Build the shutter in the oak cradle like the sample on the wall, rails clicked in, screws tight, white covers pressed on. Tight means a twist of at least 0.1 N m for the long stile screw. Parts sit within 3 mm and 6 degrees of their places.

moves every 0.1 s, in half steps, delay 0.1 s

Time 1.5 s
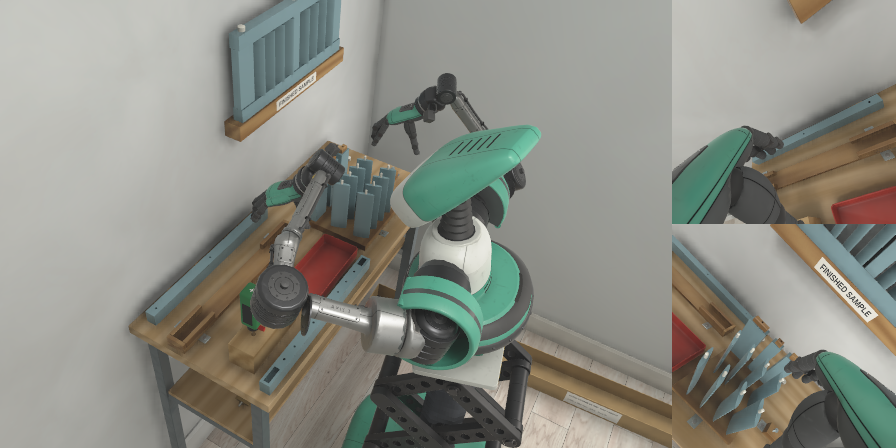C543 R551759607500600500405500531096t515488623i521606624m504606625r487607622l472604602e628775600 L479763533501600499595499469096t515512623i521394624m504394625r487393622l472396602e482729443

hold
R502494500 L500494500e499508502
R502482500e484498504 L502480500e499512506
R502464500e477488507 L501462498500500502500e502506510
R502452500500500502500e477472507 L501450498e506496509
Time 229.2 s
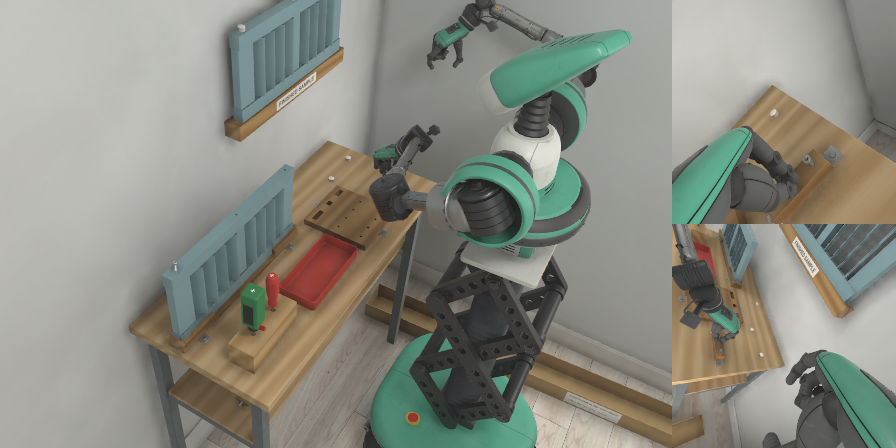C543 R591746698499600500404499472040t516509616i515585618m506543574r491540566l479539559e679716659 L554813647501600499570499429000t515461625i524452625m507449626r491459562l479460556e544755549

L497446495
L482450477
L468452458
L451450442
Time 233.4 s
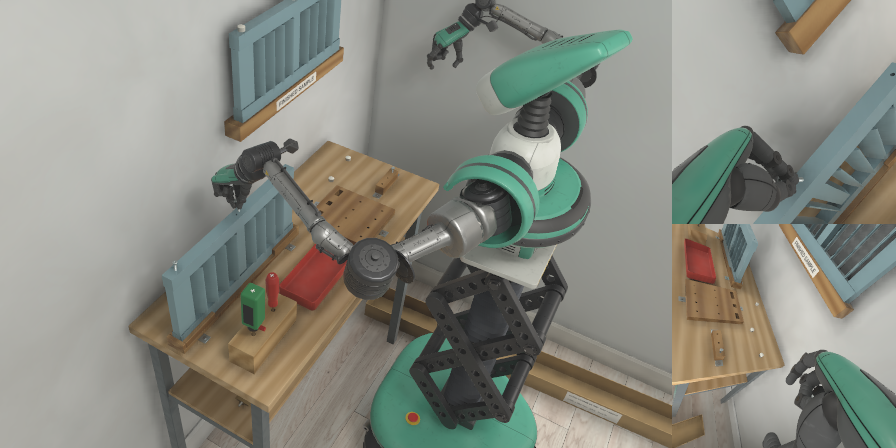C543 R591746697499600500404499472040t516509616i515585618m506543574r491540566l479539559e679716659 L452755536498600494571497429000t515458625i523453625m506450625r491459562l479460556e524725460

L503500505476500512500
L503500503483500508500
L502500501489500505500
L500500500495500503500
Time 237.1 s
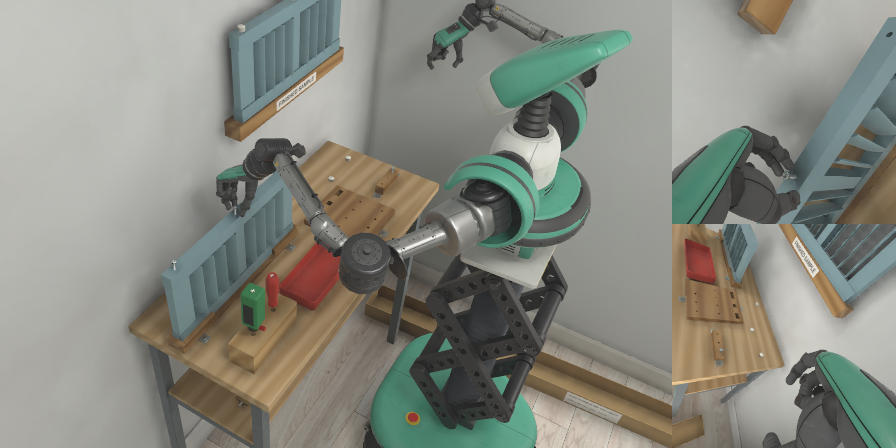C543 R591746698499600500404499472040t516509616i515585618m506543574r491540566l479539559e679716659 L452759538488596475571491431025t515471625i524431624m506431624r491459564l479460558e522727465

L534466531504506499500i500504502m500505501l500501501
L556480553503508497500i500506502e496492507
L571494567503510497500
L579504576503510497500
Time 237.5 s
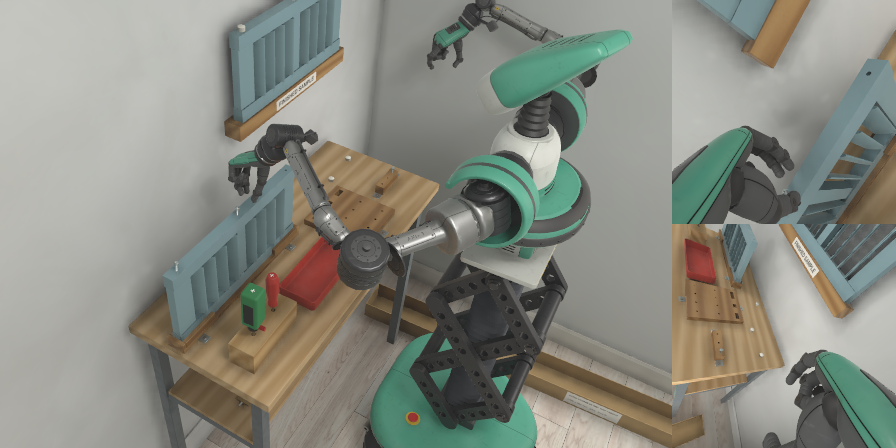C543 R591746697499600500404499472040t516509616i515585618m506543574r491540566l479539559e679716659 L460754546488597478568492427023t515472625i524434626m506434625r491459566l478461559e521725466

L579514576503510497500
L577518574505510497500
L577524574505508497500
L575528575503508497500
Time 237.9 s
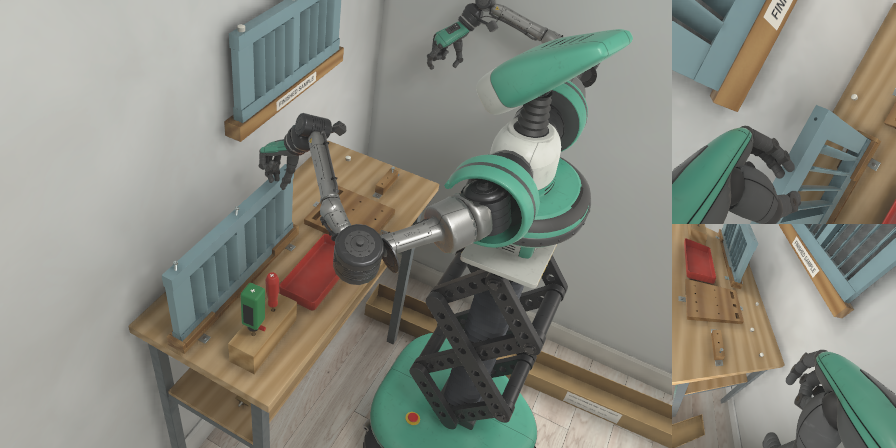C543 R591746698499600500404499472040t516509616i515585618m506543574r491540566l479539559e679715659 L477756562488598482562493422022t515472625i524435626m506434625r491459566l478461559e519727471

L573530575503510495500e485514542
L571530576505510497500
L572534578505510497500
L571538576503508497500
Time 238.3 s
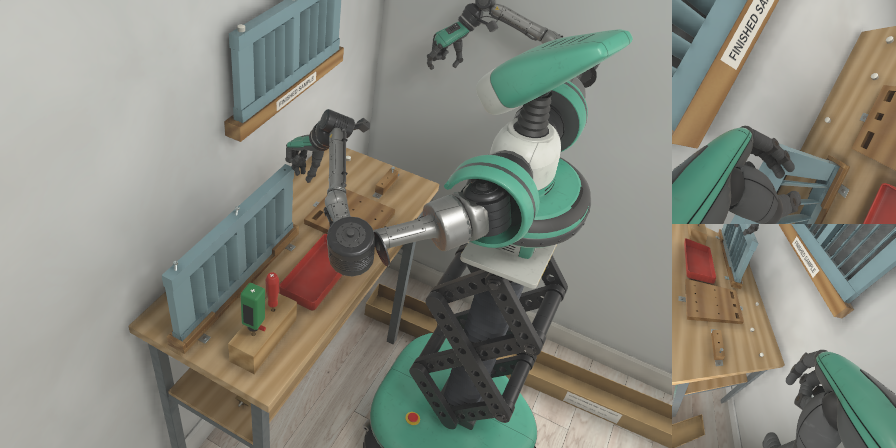C543 R591746698499600500404499472040t516509616i515585618m506543574r491540566l479539559e679716659 L492763577489598485557494418022t515472625i524435626m506434625r491459566l478461559e516730480

L567538577503508497500
L567538577505510497500
L567538577505510497500e499520564
L567538577503510497500
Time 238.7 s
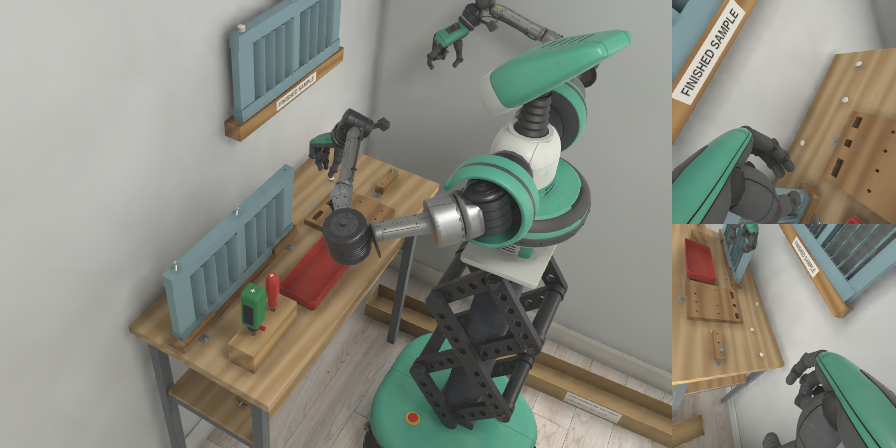C543 R591746698499600500404499472040t516509616i515585618m506543574r491540566l479539559e679716659 L507771593490599489551495414022t515472625i524435626m506434625r491459566l478461559e515736493

L565538577503510495500
L568538579505510495500
L566536579505510497500
L566536579505510497500
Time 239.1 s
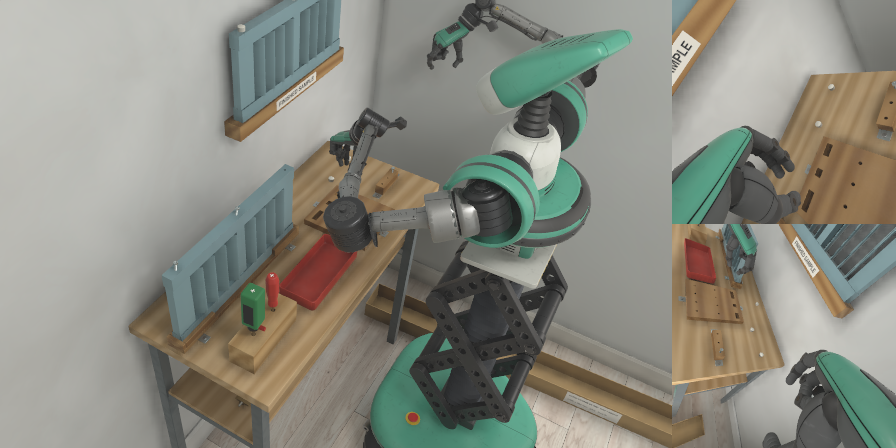C543 R591746698499600500404499472040t516509616i515585618m506543574r491540566l479539559e679715659 L521779610493599491545495411022t515472625i524435626m506434625r491459566l478461559e516741508

L566536579505510497500e523518571
L566538579505510497500e525514572
L565536577503510497500
L565540577503510495500
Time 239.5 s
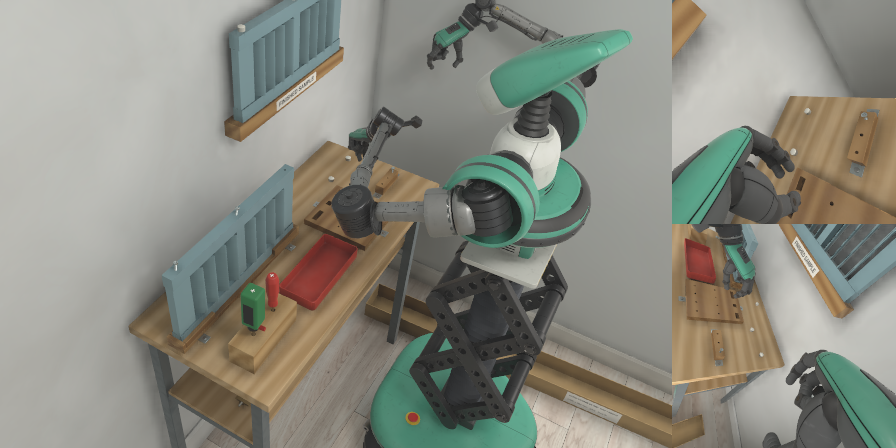C543 R591746698499600500404499472040t516509616i515585618m506543574r491540566l479539559e679716659 L535787626495600494538497408022t515472625i524435626m506434625r491459566l478461559e521745523

L563538578505508497500
L563542578505508497500
L565544575505510495500e547500567
L560550572505510495500e544490564
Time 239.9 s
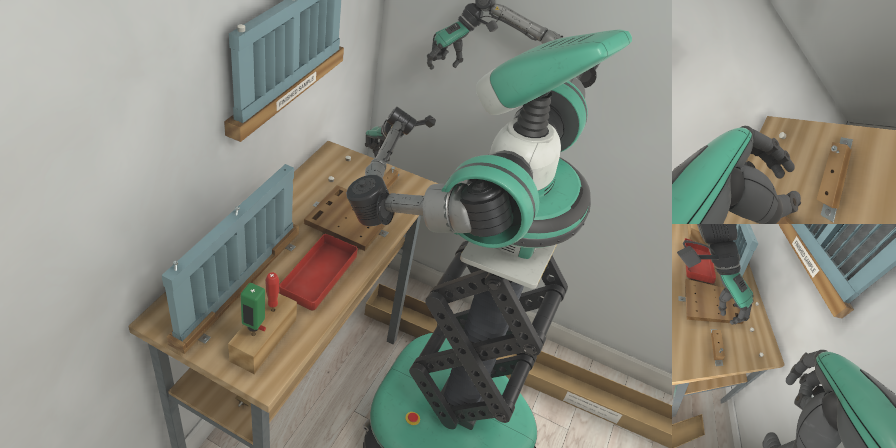C543 R591746698499600500404499472040t516509616i515585618m506543574r491540566l479539559e679716659 L549795643497600497532498405022t515472625i524435626m506434625r491459566l478461559e530749538

L550552564505510497500e546498555
L535548543503508497500
L518536523503506497500
L506524509
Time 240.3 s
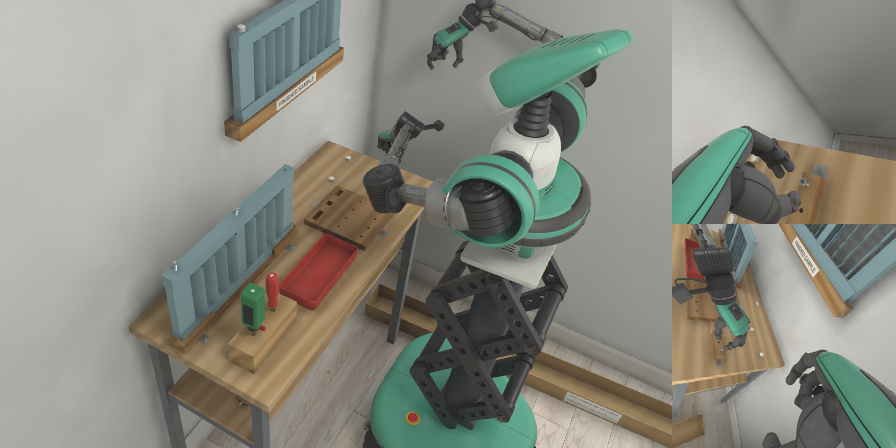C543 R591747698499600500404499472040t516509616i515585618m506543574r491540566l479539559e679716659 L559806654500600499526499403022t515472625i524435626m506434625r491459566l478461559e539748549

L500516500
hold
hold
hold
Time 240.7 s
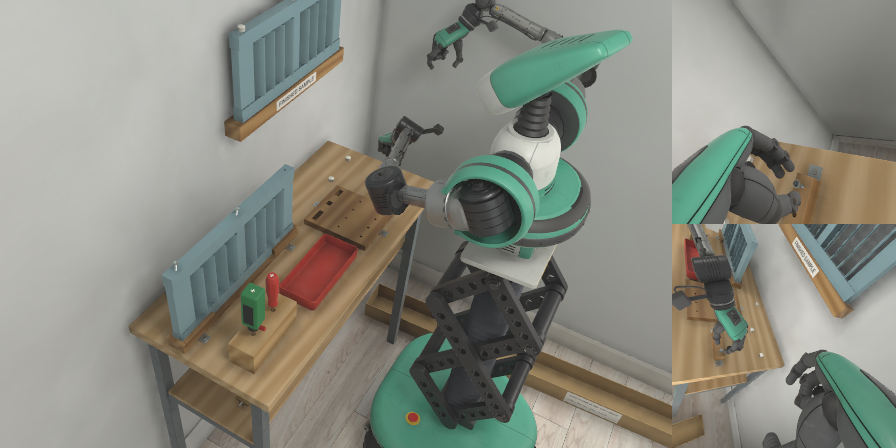C543 R591746697499600500404499472040t516509616i515585618m506543574r491540566l479539559e679716659 L559808655501600500525500403022t515472625i524435626m506434625r491459566l478461559e541750549

L499516502
L499530502498498500500
L500536500
L500528500
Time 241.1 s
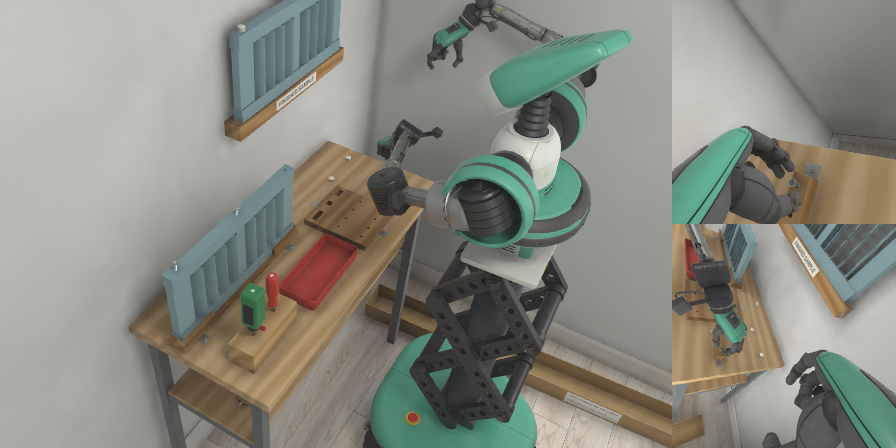C543 R591746698499600500404499472040t516509616i515585618m506543574r491540566l479539559e679716659 L559812655500600499526499403022t515472625i524435626m506434625r491459566l478461559e542751550

L500516500
L500506500
hold
hold
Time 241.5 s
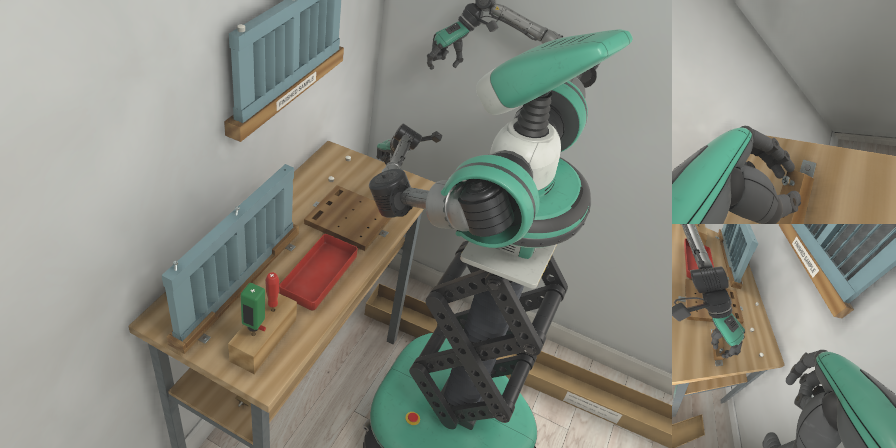C543 R591746698499600500404499472040t516509616i515585618m506543574r491540566l479539559e679716659 L559816655500600499526499403022t515472625i524435626m506434625r491459566l478461559e544753550

Lt500496500i500504500m500503500
Lt500494500i500507500m500505500
Lt500494500i500507500m500505500
Lt500494500i500507500m500506500
Lt500494500i500507500m500506500
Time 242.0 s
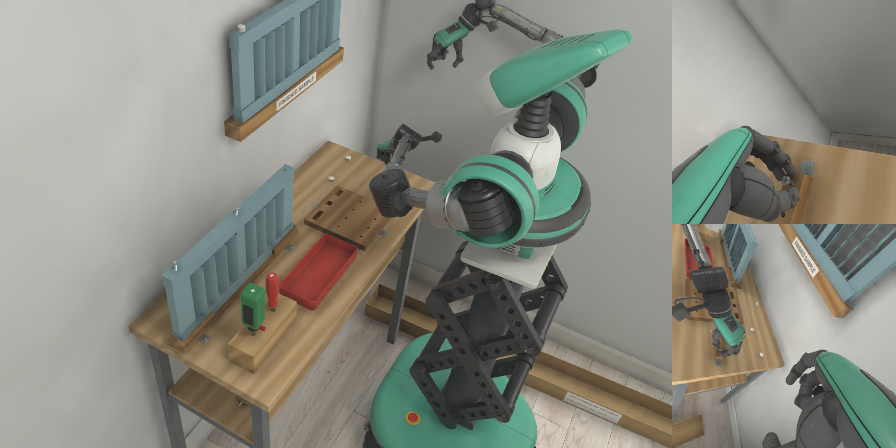C543 R591746698499600500404499472040t516509616i515585618m506543574r491540566l479539559e679716659 L559816655500600499526499403012t515466625i524441626m506439626r491459566l478461559e544753550

Lt500494499i500507499m500506499
Lt500494499m500506499
Lt500497499m500501500
Lt500496498i499502499m500500499r499500499
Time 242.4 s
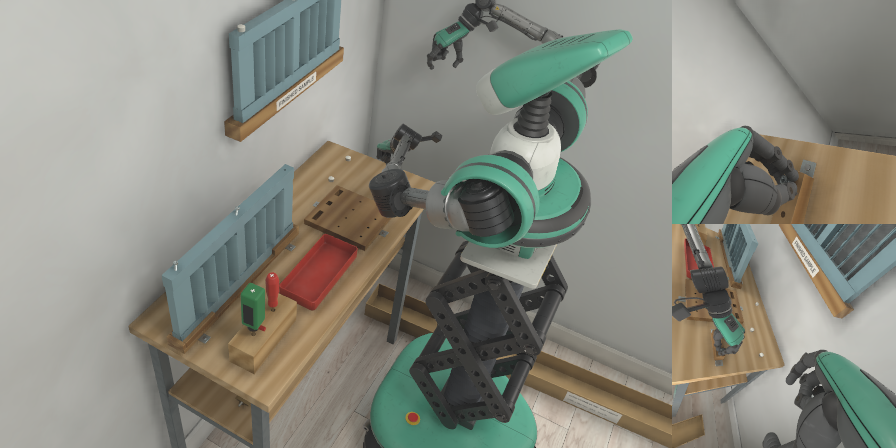C543 R591746698499600500404499472040t516509616i515585618m506543574r491540566l479539559e679716659 L559816655500600499526499403000t515460625i524448626m506446625r491459566l478461559e544753550

Lr499500497l501499498
Lt500496499i499503499m500501499
Lm500501500r500500497l500499498
hold
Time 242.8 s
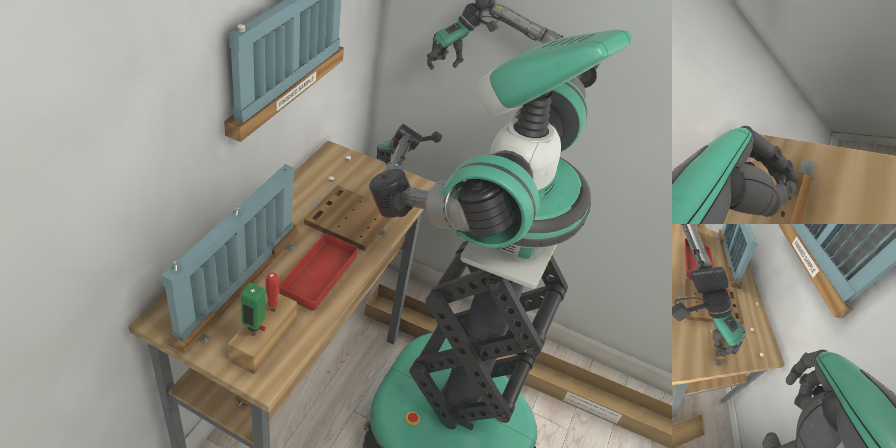C543 R591746698499600500404499472040t516509616i515585618m506543574r491540566l479539559e679716659 L559816655500600499526499403000t515459624i524449625m506446624r490459564l479460557e544753550

L500496500
L500478500
L500458498
L500448498
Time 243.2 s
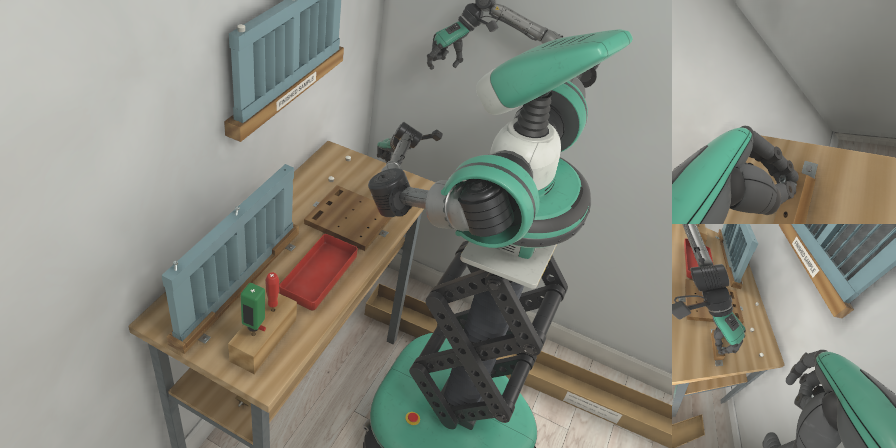C543 R591746698499600500404499472040t516509616i515585618m506543574r491540566l479539559e679716659 L559813655500600499526499403000t515459624i524449625m506446625r490459562l478460556e543752550

L497448495e481476498
L484448483
L466448469
L450446454e444474456
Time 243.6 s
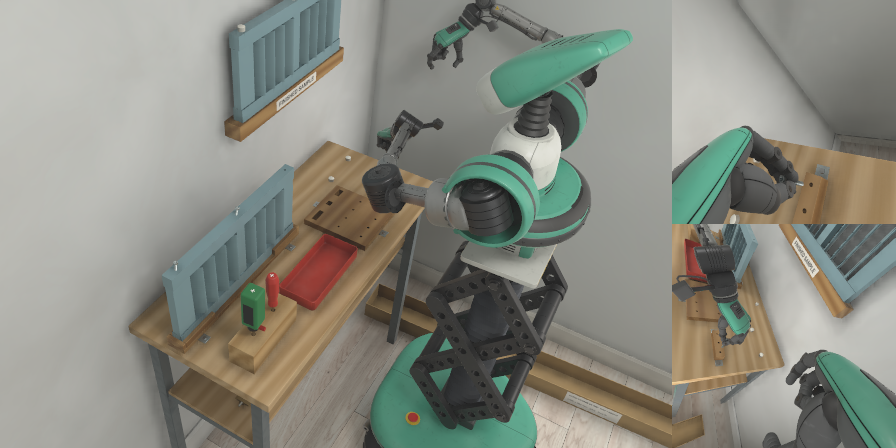C543 R591746698499600500404499472040t516509616i515585618m506543574r491540566l479539559e679715659 L557802653500600499526499403000t515459624i524450625m506446625r490459562l478460556e539748549

L440438444e438466445
L434436439500500500500e442468438
L434438437e450472434
L434442435e455474432
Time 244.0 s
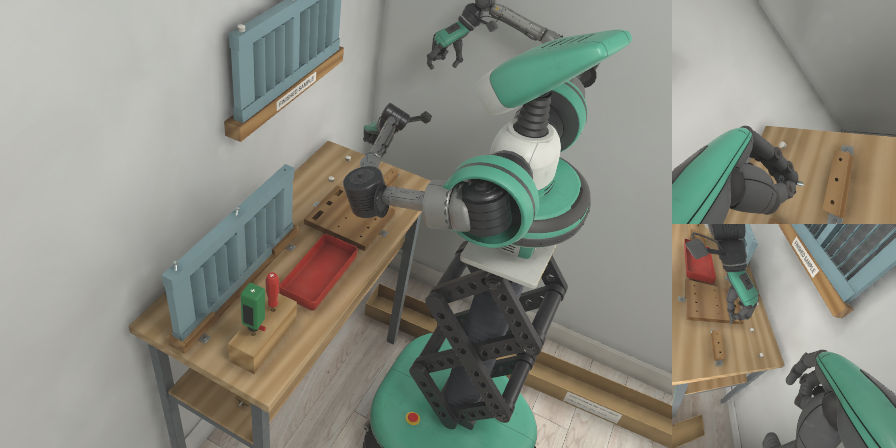C543 R590746698499600500404499472040t516509616i515585618m506543574r491540566l479539559e679716659 L544790641500600500526500403000t515459624i523450625m506446625r490459562l478460556e527742538

L432442436e460476433
L430444436e466476432
L430446436e470472433
L430444436e476474434
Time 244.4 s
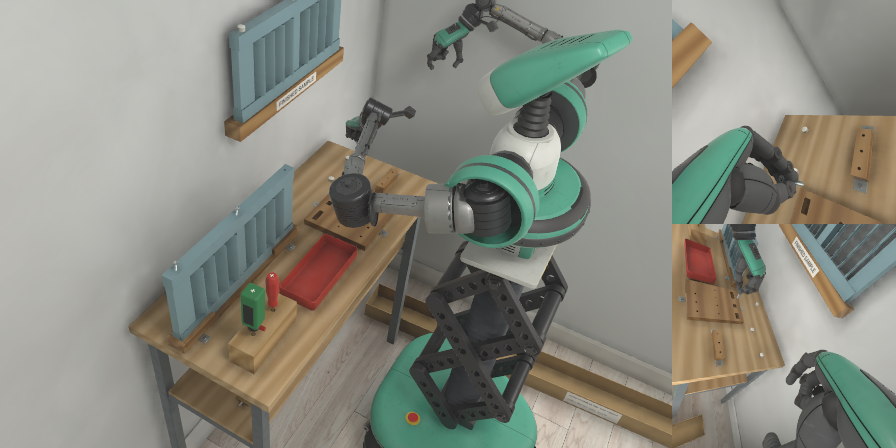C543 R591746698499600500404499472040t516509616i515585618m506543574r491540566l479539559e679716659 L530778628500600500526500403000t515459624i523450625m506446625r490459562l478460556e518737524

L432444436e481476435
L431444434
L429448434
L429452433
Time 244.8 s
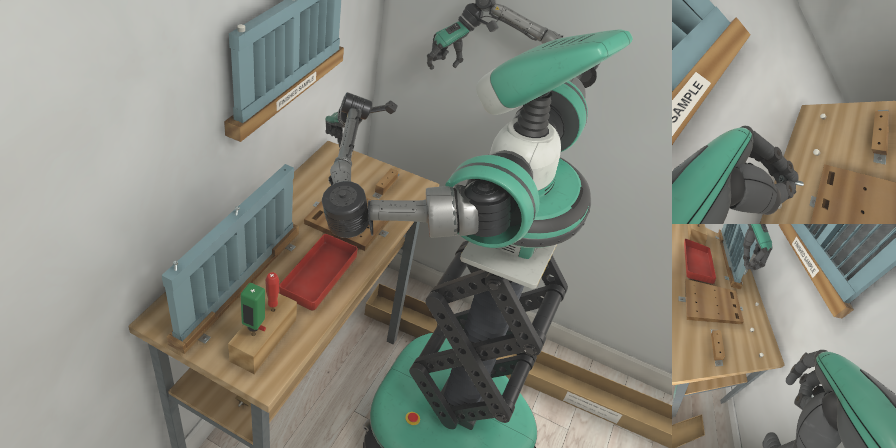C543 R591746698499600500404499472040t516509616i515585618m506543574r491540566l479539559e679716659 L515766615500600499526499403000t515459624i523450625m506446625r490459562l478460556e514732510

L426460431
L424464430
L422468430
L422472430e504484446
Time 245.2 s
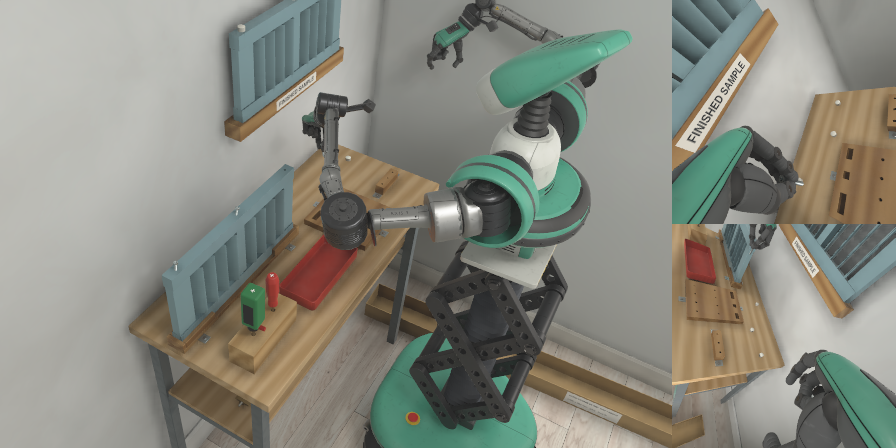C543 R591746698499600500404499472040t516509616i515585618m506543574r491540566l479539559e679716659 L499758601501600499526499403000t515459624i523450625m506446625r490459562l478460556e513729497

L423476428
L426480429
L432486436
L450494454
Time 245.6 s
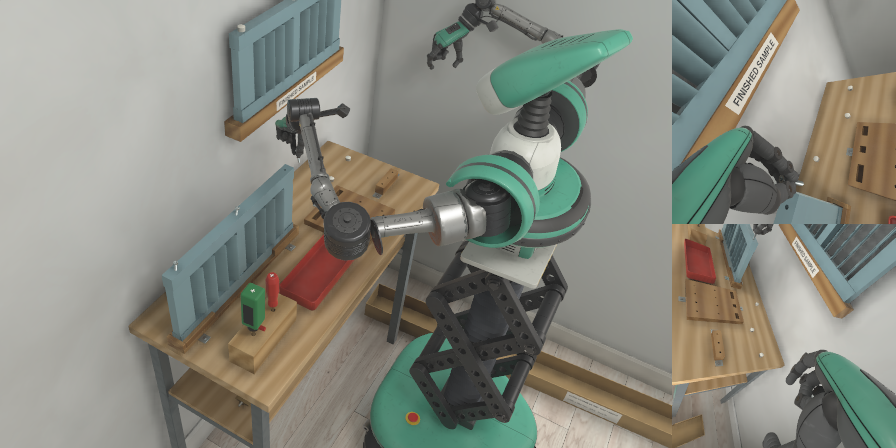C543 R591746697499600500404499472040t516509616i515585618m506543574r491540566l479539559e679715659 L484754586501600499526499403000t515459624i523450625m506446625r490459562l478460556e514727487

L469500472
L487504489
L497506497
L500506500
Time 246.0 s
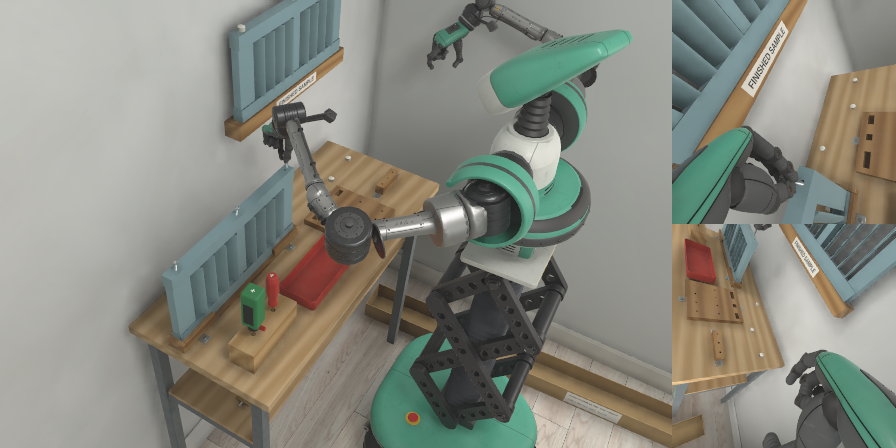C543 R591746698499600500404499472040t516509616i515585618m506543574r491540566l479539559e679716659 L478754581501600499526499403000t515459624i523450625m506446625r490459562l478460556e514727484

L500504500
hold
hold
hold
L505502505499502513500
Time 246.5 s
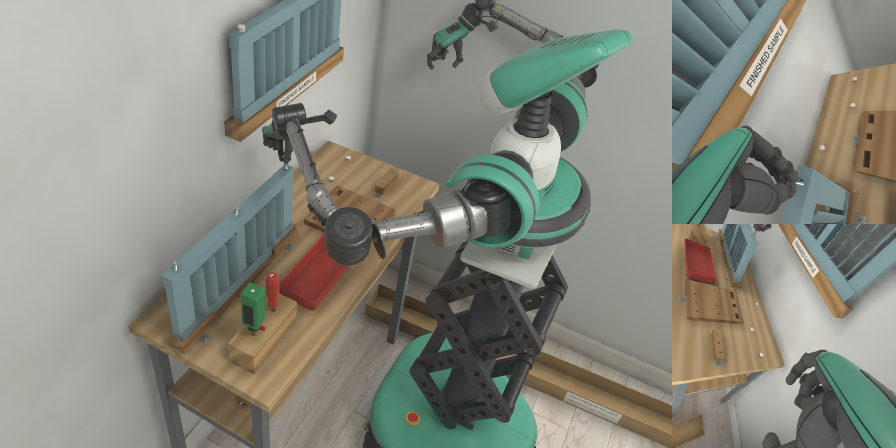C543 R591746698499600500404499472040t516509616i515585618m506543574r491540566l479539559e679716659 L478755581501600499526499404000t515459624i523450625m506446625r490459562l478460556e514727483

L508504508497502523500
L508504508497502521500
L503502505497500513500
L499504502
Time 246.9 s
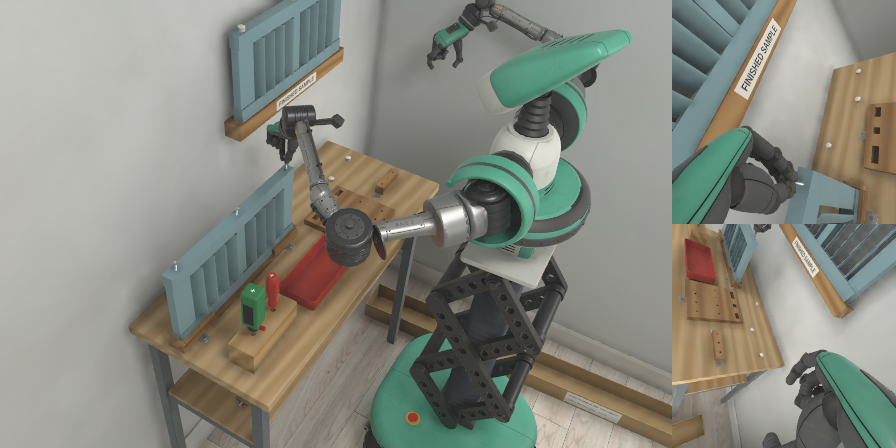C543 R591746698499600500404499472040t516509616i515585618m506543574r491540566l479539559e679716659 L478755582489599498525500403000t515459624i523450625m506446625r490459562l478460556e515727483

L499506502
L498506500
L498504500
L498502500
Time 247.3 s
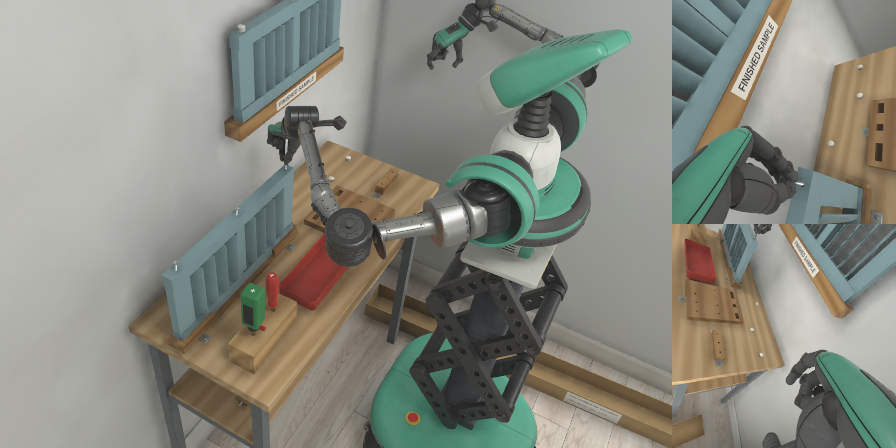C543 R591746698499600500404499472040t516509616i515585618m506543574r491540566l479539559e679716659 L478756583487599497525500403000t515459624i523450625m506446625r490459562l478460556e515727483

L498504500
L500506500
L500508500
L500506500
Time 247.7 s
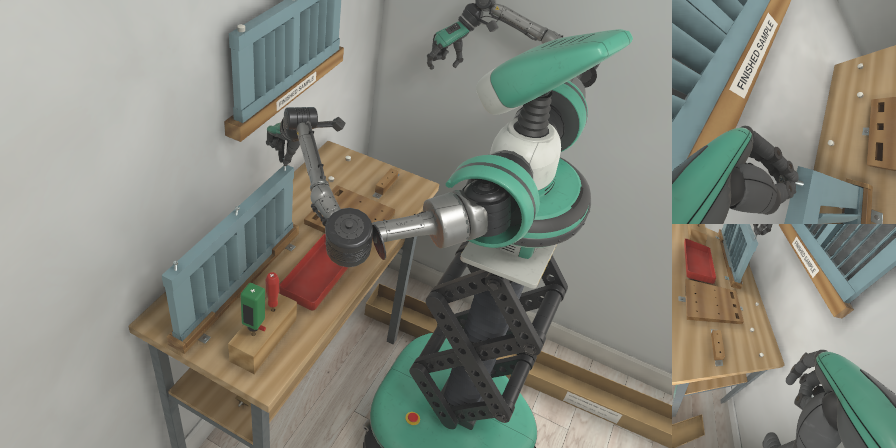C543 R591746698499600500404499472040t516509616i515585618m506543574r491540566l479539559e679716659 L478757583487599497525500403000t515459624i523450625m506446625r490459562l478460556e515728483

hold
hold
hold
L500506500t500500499i500499500m500499500
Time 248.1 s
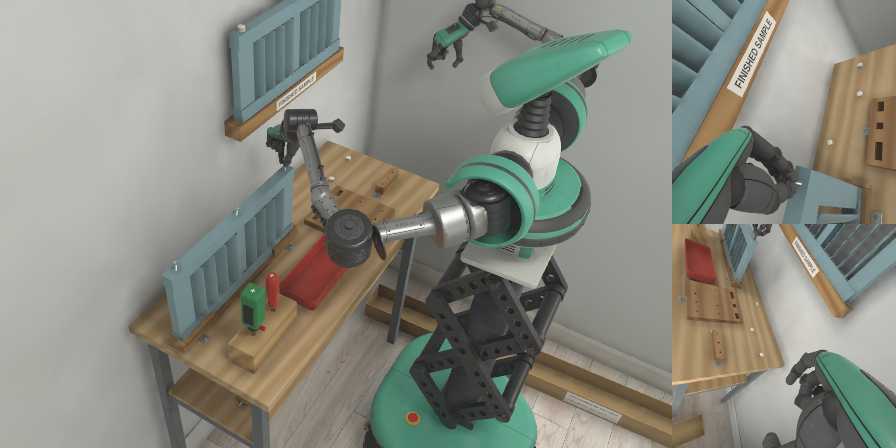C543 R591746698499600500404499472040t516509616i515585618m506543574r491540566l479539559e679716659 L478758583487599497525500403000t515459624i523450625m506446625r490459562l478460556e515728483

L500512500t500512501i502486502m500488501r500500501l501501501
L500516500t500525501i503476502m500478501r500500502l500500502
L500514500t500527500i501474500m500476500r500501503l500500502
L502510500i499481498r500500502l500500502
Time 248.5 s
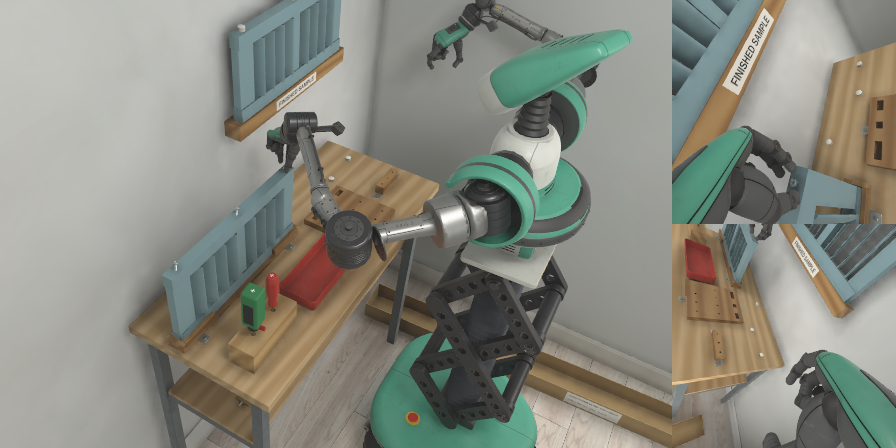C543 R591746698499600500404499472040t516509616i515585618m506543574r491540566l479539559e679716659 L478761583487599497525500403030t515476625i526432627m506429626r490459564l478460558e515729483

Lr500500502
Lt500503500i499496500
L500496498i499499500m500499500
L499484496500502500500e499488496
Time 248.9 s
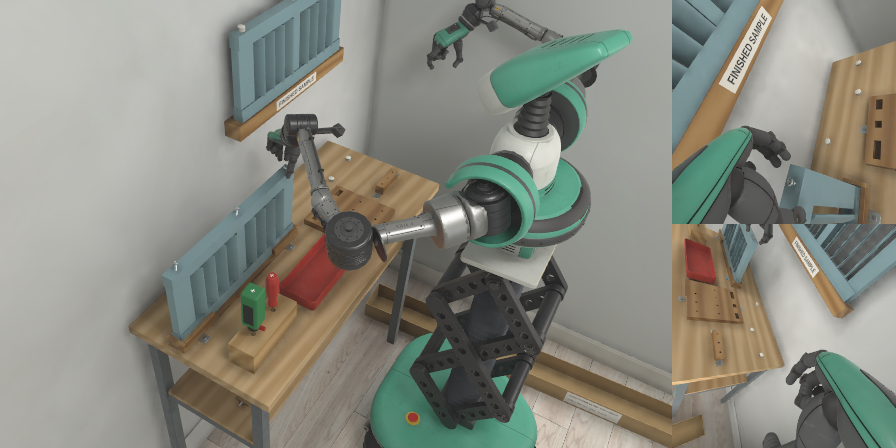C543 R591746698499600500404499472040t516509616i515585618m506543574r491540566l479539559e679716659 L478762583487599497525500403056t515489624i524418625m506418625r490460566l478460559e515729483

L498470490500504500500
L496468466500508500500
L494472438500512498500
L492478412501518496500
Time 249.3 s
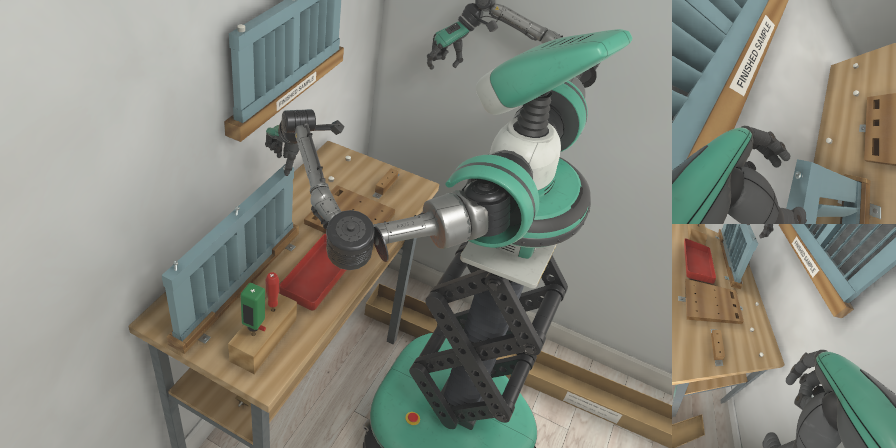C543 R591746698499600500404499472040t516509616i515585618m506543574r491540566l479539559e679716659 L477756578487599497521500402056t515489624i524418625m506418625r490460566l478460559e515727480

L488482396501520496500
L486484388501520496500
L486488388499520496500
L487492390499522496500
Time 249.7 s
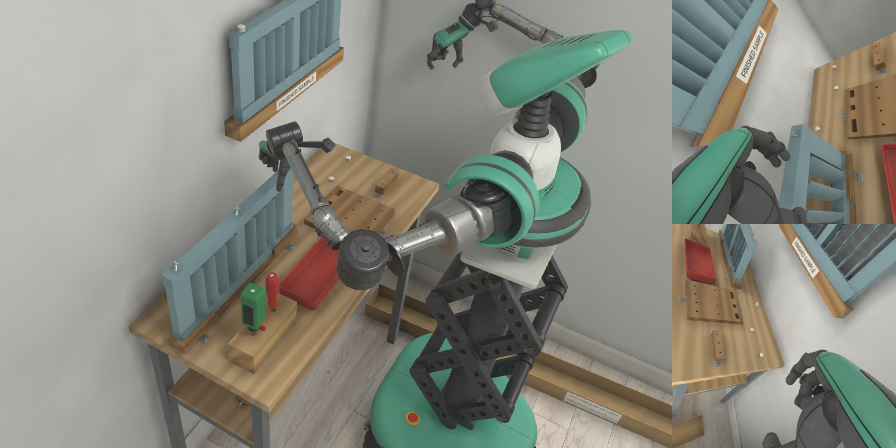C543 R591746697499600500404499472040t516509616i515585618m506543574r491540566l479539559e679716659 L475753557489599500508501400056t515489624i524418625m506418625r490460566l478460559e521726466

L487496390499524494500
L488500388499526494500
L486504386499526494500
L486506388497526495500e522486472
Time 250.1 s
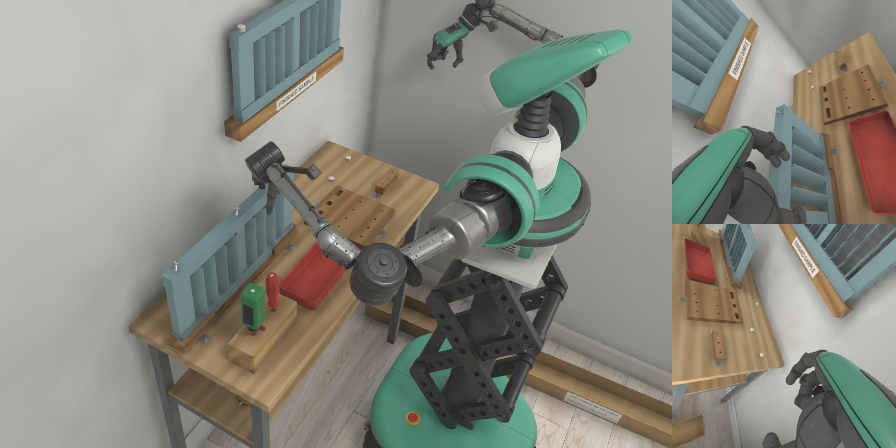C543 R591746698499600500404499472040t516509616i515585618m506543574r491540566l479539559e679716659 L472752534493600501490501400056t515489624i524418625m506418625r490460566l478460559e528724455

L486508388497526495500
L487510390497524495500
L487516390499522494500
L487522392497522497500
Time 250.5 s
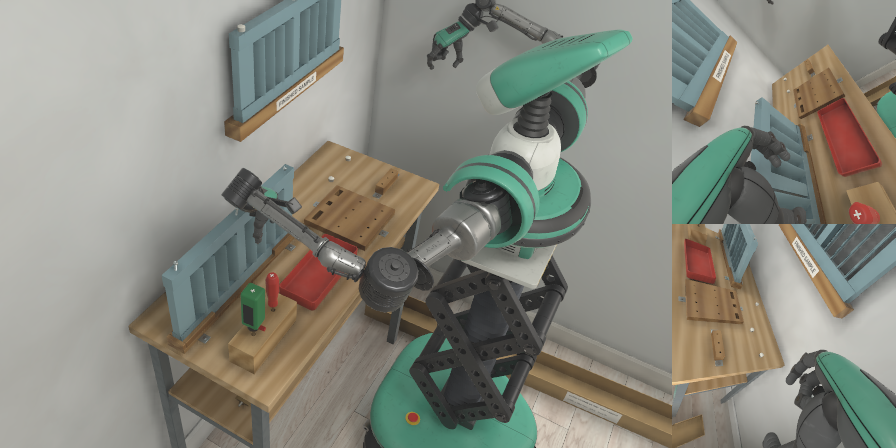C543 R591746698499600500404499472040t516509616i515585618m506543574r491540566l479539559e679716659 L469754511496600501473500404056t515489624i524418625m506418625r490460566l478460559e532722450

L487524392497522497500
L486528398497520497500
L488528406497518497500
L491526434497514497500
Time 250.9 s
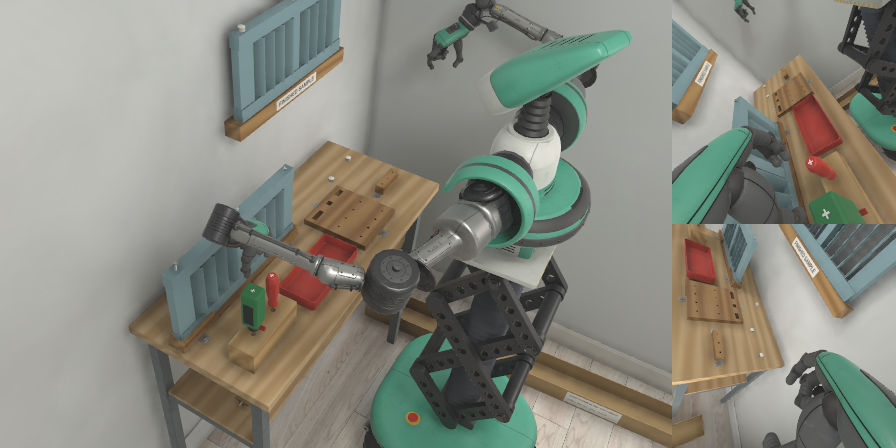C543 R591746697499600500404499472040t516509616i515585618m506543574r491540566l479539559e679716659 L466759489499600502459501409056t515489624i524418625m506418625r490460566l478460559e533722449

L495520462497510497500
L497516486
L499510496
L500506500498500500500
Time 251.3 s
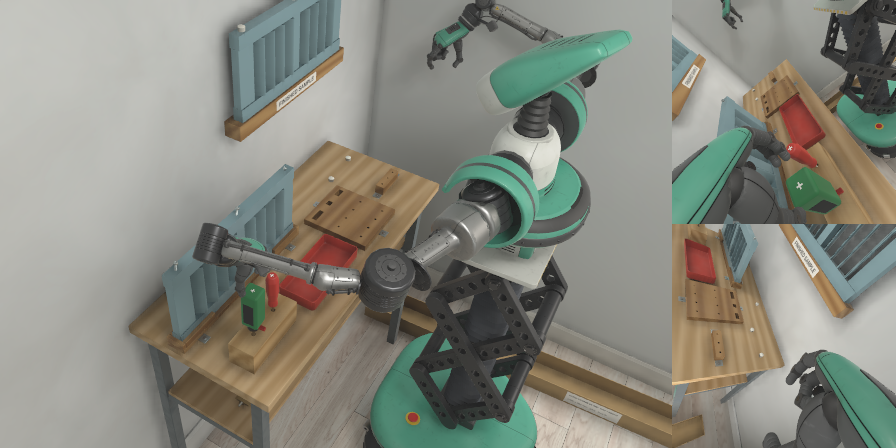C543 R591746698499600500404499472040t516509616i515585618m506543574r491540566l479539559e679716659 L465763482501600501453501412056t515489624i524418625m506418625r490460566l478460559e531723451

hold
hold
hold
L502516500500496502500
L504532499499492502500
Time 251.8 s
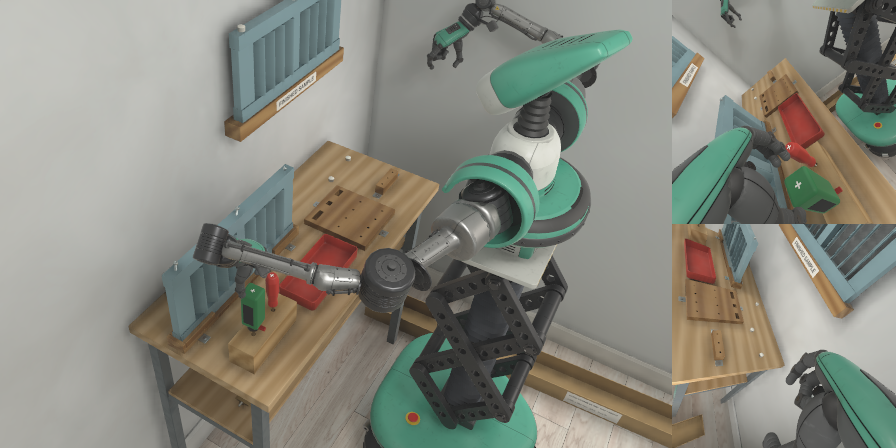C543 R591746697499600500404499472040t516509616i515585618m506543574r491540566l479539559e679716659 L465763482500600500453500412056t515489624i524418625m506418625r490460566l478460559e531723451

L504538499499492502500
L501534498
L500532500
L500530500
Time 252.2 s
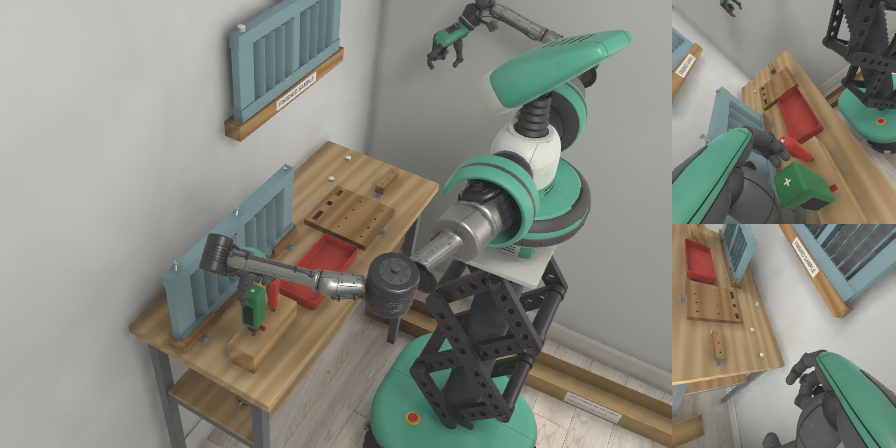C543 R591746697499600500404499472040t516509616i515585618m506543574r491540566l479539559e679716659 L466770482499600499457499410056t515489624i524418625m506418625r490460566l478460559e534724449

L500518500
L500506500
hold
hold
Lt502484500i498513500m497513500
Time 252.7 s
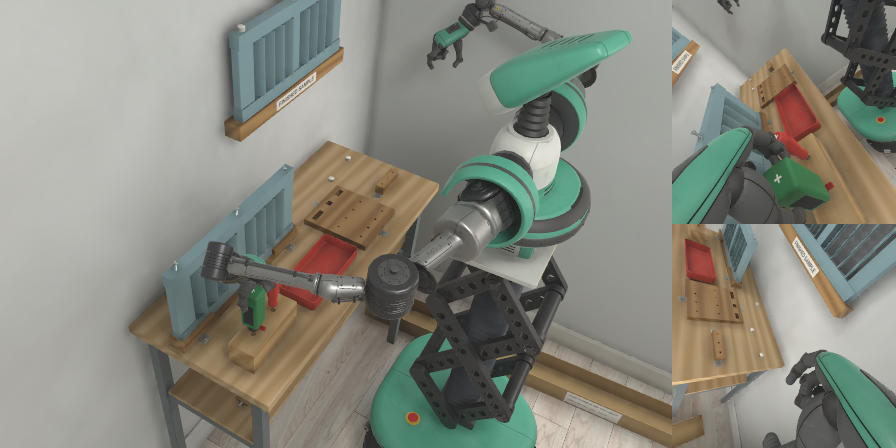C543 R591746697499600500404499472040t516509616i515585618m506543574r491540566l479539559e679716659 L466774482499600500457499410056t515489624i524418625m506418625r490460566l478460559e534724449

Lt503472500i499509502m497512502
Lt504471497i499516498m498516496
Lt504468493i499519495m500519493
Lt503461489i499520496m500519494
